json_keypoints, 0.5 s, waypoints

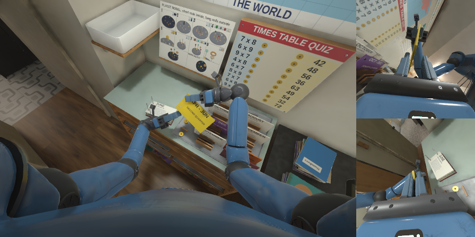R 547 -5 278, 12 91 -40, 71 -36 -60, 8. L 501 47 201, 7 -83 55, -70 35 62, 32. Base. Camera 99 7 821, 52 4 -85, 8 -100 0
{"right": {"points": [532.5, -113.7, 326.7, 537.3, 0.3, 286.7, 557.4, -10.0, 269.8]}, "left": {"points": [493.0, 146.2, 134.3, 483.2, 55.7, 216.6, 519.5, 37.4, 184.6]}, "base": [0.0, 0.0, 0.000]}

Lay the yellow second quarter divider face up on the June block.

{"right": {"points": [531.9, -99.9, 323.5, 539.8, 13.2, 282.9, 554.0, 6.1, 270.7]}, "left": {"points": [495.1, 120.5, 150.5, 494.9, 24.8, 223.5, 509.0, 17.5, 211.3]}, "base": [0.2, 0.0, 0.000]}
